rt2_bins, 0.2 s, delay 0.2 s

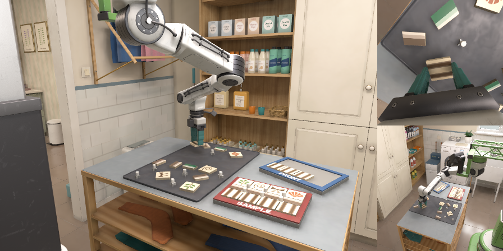R 838 139 63, 1 0 -100, -49 -87 -1, 55. Base. Camera -278 -566 472, 80 54 -24, 56 -83 -2

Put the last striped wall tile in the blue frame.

0 121 81 128 128 127 100 119 128 128 128
